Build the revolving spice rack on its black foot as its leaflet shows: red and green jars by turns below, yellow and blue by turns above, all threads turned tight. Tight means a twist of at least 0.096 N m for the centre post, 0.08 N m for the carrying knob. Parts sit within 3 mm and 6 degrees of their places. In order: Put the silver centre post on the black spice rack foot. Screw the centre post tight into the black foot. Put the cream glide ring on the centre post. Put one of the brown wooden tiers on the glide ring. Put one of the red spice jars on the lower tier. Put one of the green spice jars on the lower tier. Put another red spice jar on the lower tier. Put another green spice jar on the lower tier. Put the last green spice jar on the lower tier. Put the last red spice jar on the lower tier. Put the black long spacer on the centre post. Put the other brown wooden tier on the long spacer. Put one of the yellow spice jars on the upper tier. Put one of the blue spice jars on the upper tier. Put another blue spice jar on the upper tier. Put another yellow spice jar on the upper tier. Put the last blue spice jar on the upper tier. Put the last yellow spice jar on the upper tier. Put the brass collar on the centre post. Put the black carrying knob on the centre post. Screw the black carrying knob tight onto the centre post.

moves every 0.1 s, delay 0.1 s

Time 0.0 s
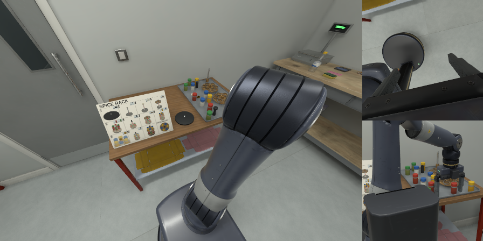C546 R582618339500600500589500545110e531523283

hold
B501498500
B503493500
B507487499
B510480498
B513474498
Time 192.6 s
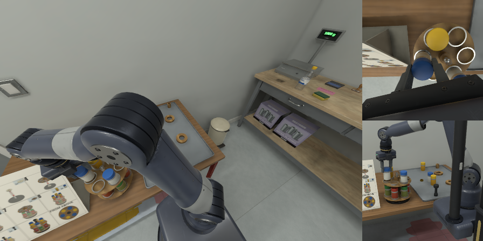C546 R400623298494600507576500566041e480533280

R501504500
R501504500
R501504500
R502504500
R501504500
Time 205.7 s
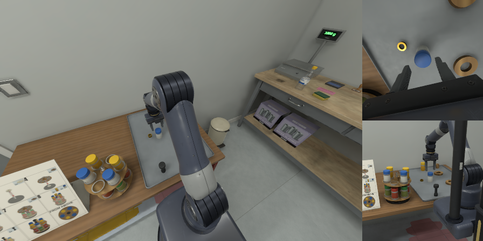C546 R462648381500600500587500549056e496540320

hold
hold
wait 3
R500499499
hold
hold
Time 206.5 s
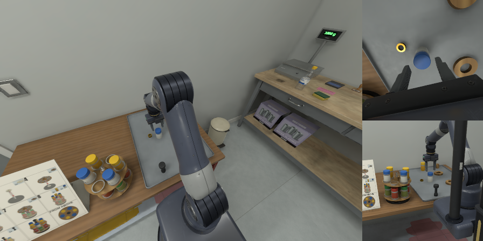C546 R462648380500600500587500549056e496540320

hold
R501507499500501500500
R501515499
R500518499
R500517500
R501515499
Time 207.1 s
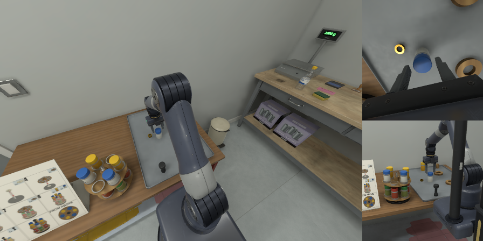C546 R462655380500600500588500548056e494543323

R501511499
R501505499
hold
hold
R501499500500500500480
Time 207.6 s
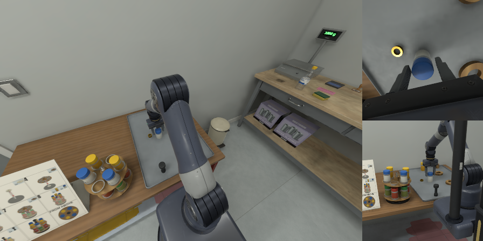C546 R462659380500600500588500548056e493544324

hold
hold
R501500499
hold
hold
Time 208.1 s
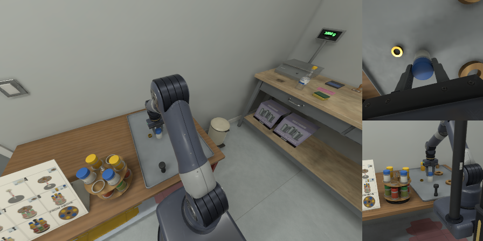C546 R462659380500600500588500548041e493544324

R501500499500500500491
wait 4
R499488498500499500500
R497475495500498500500
R491467487500495501500
R484467477500492500500
R476468468500489500500
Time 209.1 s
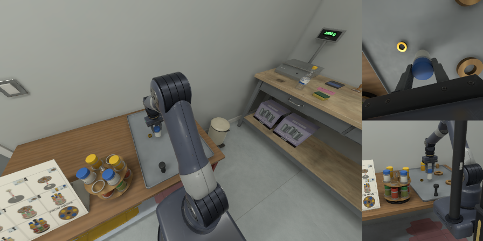C546 R459649376500600500585500553041e495538316

R471470463500487500500
R468472459500485500500
R467474458500484500500
R467474456499484500500
R467475457499484500500
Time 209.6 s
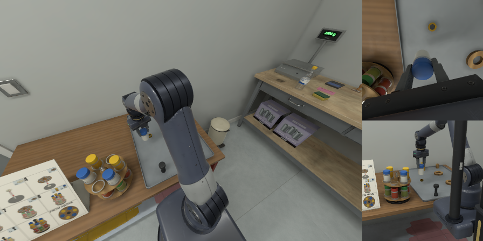C546 R444635358500600501570499571041e493533304

R467475457499484501500
R468476458500485501500
R467477458500485500500
R468479459499485500500
R470484462499486500500
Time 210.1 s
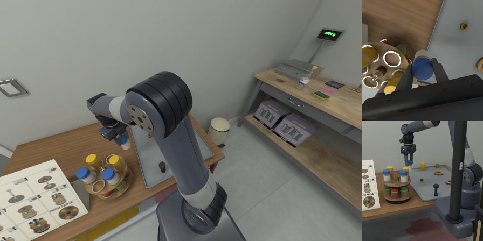C546 R424621332501600501544499590041e490530290

R477493469500488501500
R484505479500492501500
R492513488499496500500
R497511495499498500500
hold
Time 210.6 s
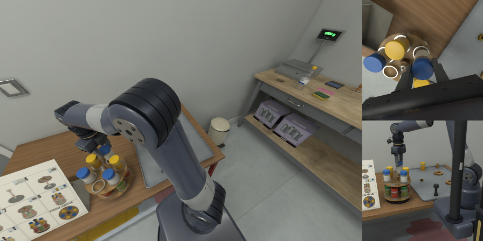C546 R414622320501600500529500596041e486531288

hold
hold
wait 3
R502499501
hold
hold
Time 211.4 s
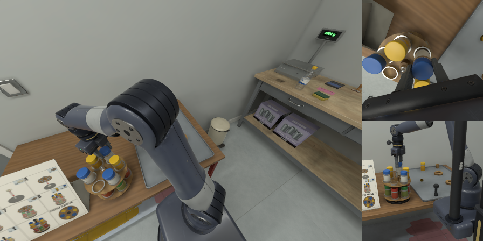C546 R414622320500600500528500596041e486531288

hold
R501500500
R500502500
R500504500
R501504500
R501504500
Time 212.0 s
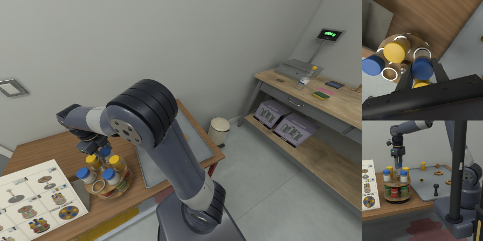C546 R414623320500600500528500596041e486531289

R501504500
R501504500
R502503500
R502503500
R501504500
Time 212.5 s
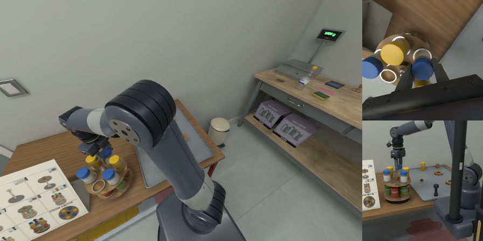C546 R414626320500600500528500596041e485532289

R501503500
hold
R502500500500500500510
R501499500500500500509
R501499500
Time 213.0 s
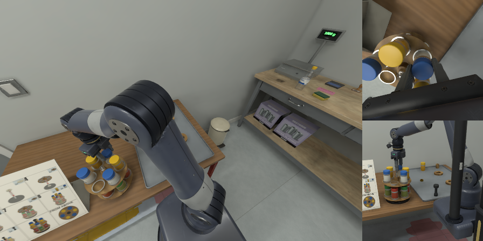C546 R414627320500600500528500596041e484532289

hold
hold
hold
hold
hold
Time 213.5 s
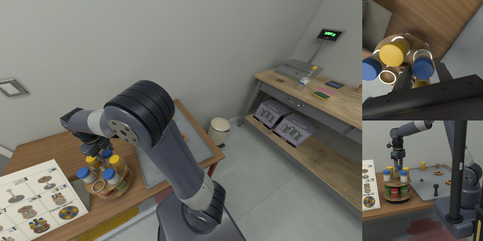C546 R414627320500600500528500596050e484532289

hold
hold
R501487500
R502475502
R504472512501503502500
R506477525501505503500
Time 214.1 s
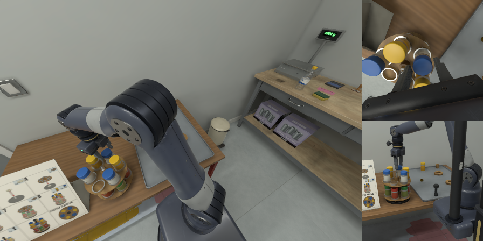C546 R414620321500600500529500596050e487531289

R509489538501507504500
R511501548502509504500
R512509554502511505500
R512512555503511505500
R513513555503511505500
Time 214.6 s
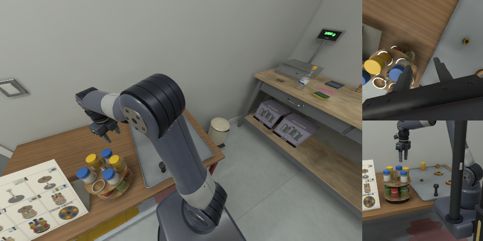C546 R419619344492600503544501590050e489532297

R513514555503511505500
R513514556504511505500
R512514555504510504506
R512514555504510504500
R512514555504511505500
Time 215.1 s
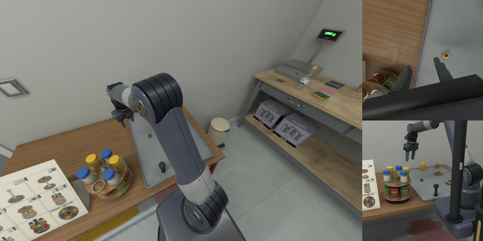C546 R425627374486598511561500579054e487539312

R513514556505511505500
R513513554505511504500
R513514555505511504500
R513514555505511504500
R513514555505511503500
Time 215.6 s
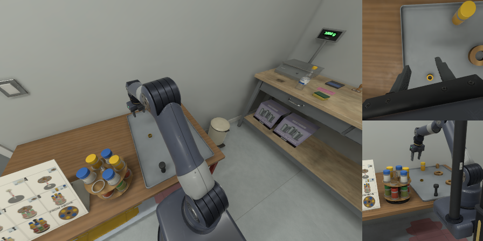C546 R432635405481596522576500565056e487550328

R512513555505510503500
R512513555505510503500
R513514554505511503500
R512513548505510503500
R509511539505508503500
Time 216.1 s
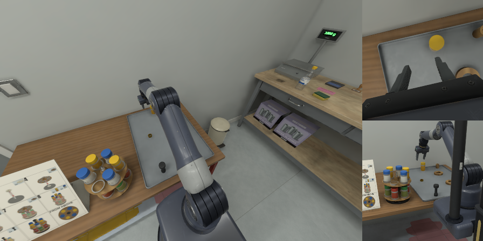C546 R438643434482593533587500549056e487569343

R506511528504505502500
R504511518502503501500
R503507509501502500500
R501501502501501500500
hold
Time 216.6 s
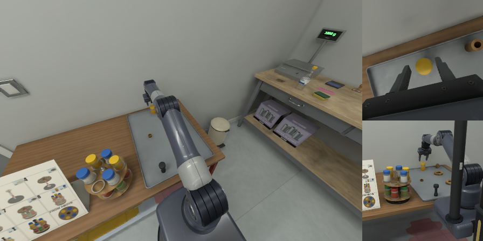C546 R441648446482591538591500542056e487578348

R500499499
R500501499
R500507499
R500514499
R500519499
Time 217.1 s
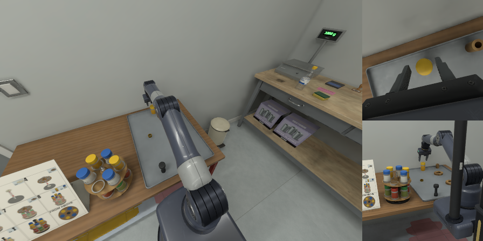C546 R441650446482591538591500542056e487579349

R501519499
R501515499
R501510500
R501505500
hold
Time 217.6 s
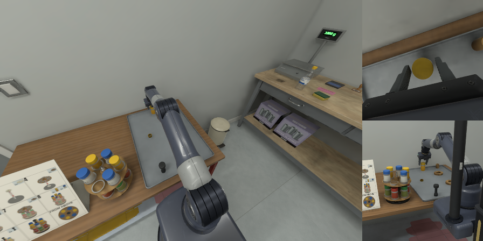C546 R441659446482591538591500542056e486582350

R501499499
R500499499500500500480
hold
hold
R501499499
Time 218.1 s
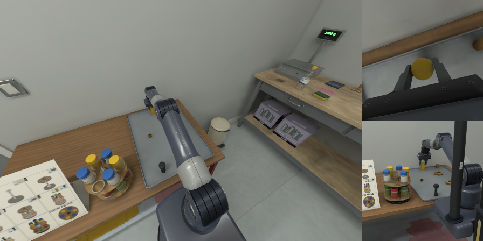C546 R440659446482591538591500542042e486583350

hold
R501499499500500500491
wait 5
R501499498
hold
hold
hold
